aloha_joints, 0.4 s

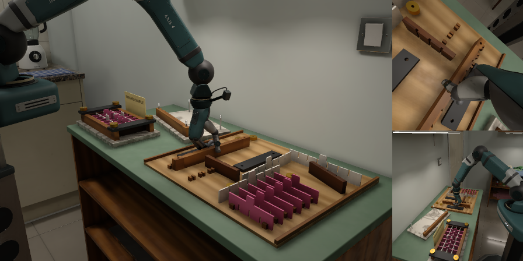R joints 47 52 95 33 160, 434 -403 854, 54 -28 -80, -71 36 -60, 0, tips 52 54 113, 20 42 115, 5 40 109. Torso joints 703. Base. Camera -439 -881 1254, 80 50 -33, 52 -85 -1
[0.817, 0.905, 1.665, 0.570, 2.800, 0.00, 0.052, 0.054, 0.113, 0.020, 0.042, 0.115, 0.005, 0.040, 0.109, 0.703, 0.000, 0.000, 0.000]

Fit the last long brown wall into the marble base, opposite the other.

[0.817, 0.907, 1.664, 0.571, 2.800, 0.00, 0.038, 0.067, 0.110, 0.019, 0.039, 0.116, 0.005, 0.040, 0.110, 0.703, 0.000, 0.000, 0.000]
